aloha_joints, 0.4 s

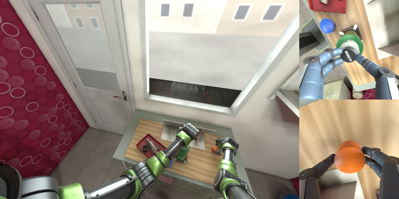R joints 35 26 49 15 -37 158, 576 -543 78, 0 0 -100, -93 36 0, 52, tips 0 -35 145, 12 34 146, -12 35 147. L joints -47 31 71 -5 -65 -171, 515 -238 256, -4 3 -100, 77 -63 -5, 25, tips 0 22 145, 12 -22 146, -12 -19 146. Torso joints 828. Base. Camera 119 1 1021, 75 6 -66, 8 -100 0
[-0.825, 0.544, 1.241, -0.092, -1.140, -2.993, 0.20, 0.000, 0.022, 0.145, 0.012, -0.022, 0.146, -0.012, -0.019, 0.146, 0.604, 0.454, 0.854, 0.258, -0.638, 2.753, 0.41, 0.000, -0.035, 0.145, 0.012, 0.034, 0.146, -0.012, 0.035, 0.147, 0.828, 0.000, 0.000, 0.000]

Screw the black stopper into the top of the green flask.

[-0.822, 0.548, 1.237, -0.091, -1.142, -2.996, 0.19, 0.000, 0.023, 0.145, 0.012, -0.023, 0.146, -0.012, -0.020, 0.146, 0.603, 0.454, 0.854, 0.257, -0.638, 2.754, 0.30, 0.000, -0.022, 0.142, 0.012, 0.024, 0.145, -0.012, 0.023, 0.145, 0.828, 0.000, 0.000, 0.000]
